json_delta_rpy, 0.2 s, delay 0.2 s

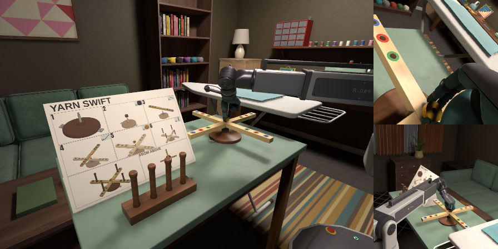R 639 234 102, 1 1 -100, 44 -90 -1, 21, tips 16 30 122, 24 65 123, 6 66 123, -8 28 64, -17 31 57. Base. Camera 68 927 400, 73 -58 -36, -62 -79 0

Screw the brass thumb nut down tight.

{"arm": {"position": {"x": 0.3, "y": -0.1, "z": 0.0}, "rotation": {"roll": -0.1, "pitch": -0.2, "yaw": -9.6}, "grip": 0.06}}
